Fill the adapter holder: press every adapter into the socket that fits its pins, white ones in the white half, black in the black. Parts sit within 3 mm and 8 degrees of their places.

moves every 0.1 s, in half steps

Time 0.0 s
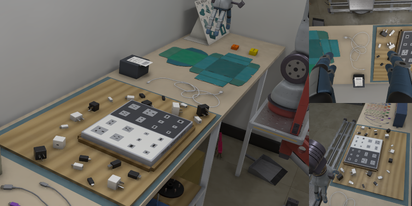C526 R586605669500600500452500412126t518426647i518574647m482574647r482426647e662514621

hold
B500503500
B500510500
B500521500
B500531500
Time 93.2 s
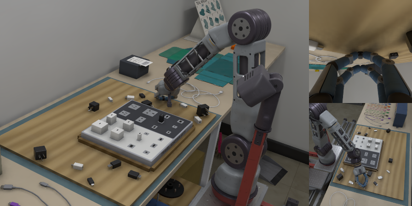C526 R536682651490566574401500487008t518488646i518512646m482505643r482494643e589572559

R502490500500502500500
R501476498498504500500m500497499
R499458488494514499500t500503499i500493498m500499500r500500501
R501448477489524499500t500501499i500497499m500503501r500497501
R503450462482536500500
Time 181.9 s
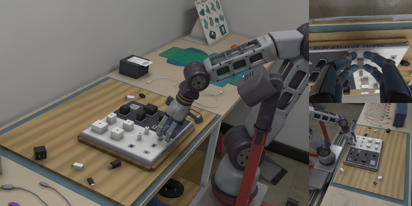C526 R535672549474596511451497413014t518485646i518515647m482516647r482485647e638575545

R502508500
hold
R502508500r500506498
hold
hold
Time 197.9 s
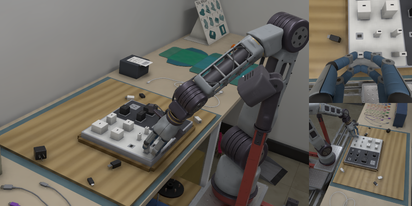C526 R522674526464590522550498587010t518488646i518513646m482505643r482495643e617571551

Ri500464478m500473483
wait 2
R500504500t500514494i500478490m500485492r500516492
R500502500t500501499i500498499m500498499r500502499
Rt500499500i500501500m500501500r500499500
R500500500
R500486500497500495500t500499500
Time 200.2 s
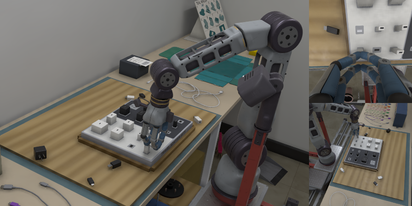C526 R522669526497600502549500587000t518495646i518506646m482506647r482495647e608570545

R500518500t500515492i500478488m500475486r500524486
R500520502t500524485i500466477m500464475r500536475
R502520501t500524485i500465476m500462473r500537473
Ri500465477m500463474r500537474
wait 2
R502512501
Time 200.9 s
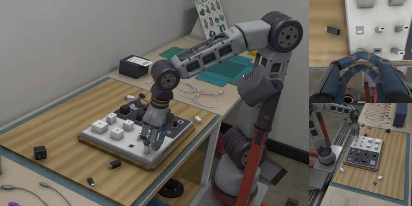C526 R522669526496600502549500587000t518496644i518505645m482505646r482496646e609570545

R502506501
R502500501
R500494500500498498500
R495490497500492502500
R489488490501484506500
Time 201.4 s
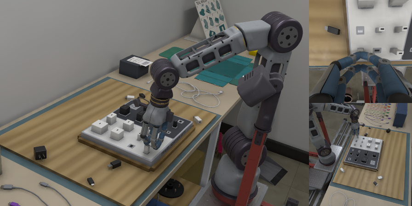C526 R521668526496600502547500588000t518496645i518505645m482505646r482496646e609570545

R479490481504468509500
R467494473506450515500t500523486i500466477m500464475r500536475
R454498464504432524500t500517490i500474484m500472482r500528482
R448498457501418531500t500505497i500489495m500489494r500511494
R449500459499416531500t500493501i500506501m500506500r500493500
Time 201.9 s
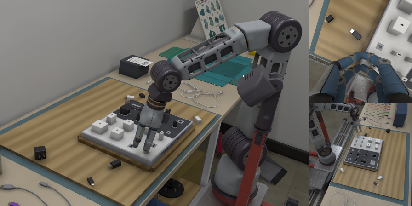C526 R511667517478598499497500600000t518495645i518505645m482505646r482495646e608570545

R454500464495420528500t500492501i500507501m500507500r500492500
R459502469490428525500
R462502472489436521500t500494501i500508501m500507501r500493501
R463502476488440519500t500493500i500508500m500508500r500492500
R466504478485440516500t500496500i500505500m500505500r500496500
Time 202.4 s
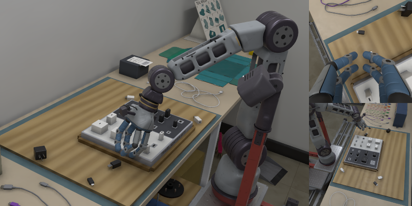C526 R500667508467590472437501578014t518485646i518515646m482514647r482485647e604570544

R466504479485440514500t500495500i500506500m500506500r500494500
R466504479483442514500
R463506476481438513500
R455508474476426510500t500498500i500502500m500503500r500497500
R446510472471416507500m500502500
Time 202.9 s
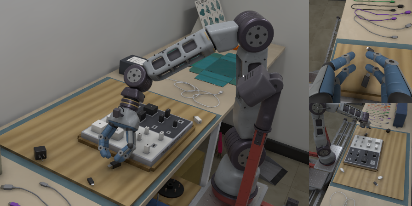C526 R490668501483579441404501529025t518480646i518520646m482520647r482480647e583572543

R442512473468412504500i500501500r500499500
R442514475469416501500
R452518479474428496500
R463518482480444495500
R474516488486462495500
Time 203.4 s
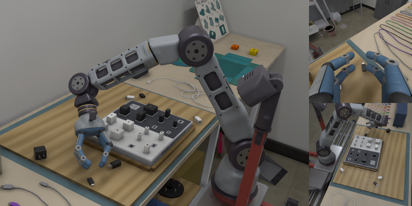C526 R478671494531562428408500461027t518479646i518521647m482522647r482478647e543589542

R485512491493478498500
R493508496496490499500
R498506499
R500504500500500500500
hold
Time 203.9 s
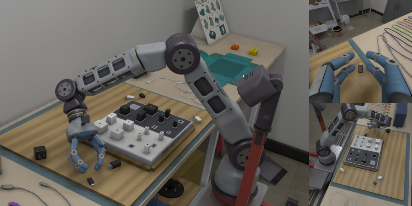C526 R476673493539559429413500452027t518479646i518521647m482522647r482478647e536595541

R500500500
hold
hold
R500514500t500502500i500498500m500497500r500503500
R500530502i500496499m500496499r500504499
R500540502t500507498i500489497m500488497r500511497
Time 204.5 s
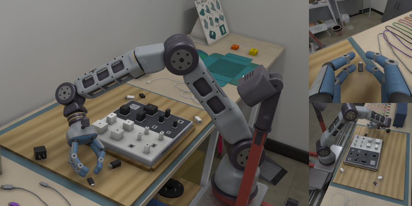C526 R476677494539559429412500452023t518481646i518519646m482519646r482481646e535595541

R500538500t500501500i500499500m500499500r500501500
R500526500t500504499i500495499m500494499r500506499
R500512500t500498502i500504502m500505502r500496502
Rt500498501r500497501
Rm500504501r500496501
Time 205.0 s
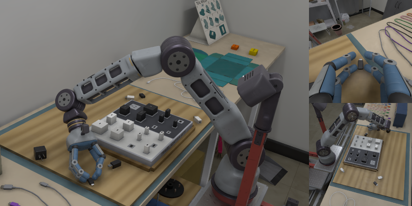C526 R476682494539559429412500452020t518482647i518517647m482517646r482483646e533597541

Rt500502500i500499500m500499500r500501500
Rr500501500
Rt500507498i500490497m500490497r500510497
Rt500515494i500478491m500478491r500522491
Rt500521490i500470485m500470485r500530485
Rt500514493i500480489m500475487r500525487
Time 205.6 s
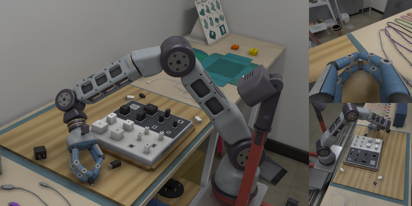C526 R476682493539559429412500452000t518493643i518504642m482513645r482487645e533597541

Rt500506497i500491495m500481491r500519491
Rt500498500i500501500m500491496r500509496
Rt500493502i500509503m500498499r500502499
hold
Rt500497501i500504502m500495499r500505499
Rt500505498i500493497m500487495r500513495
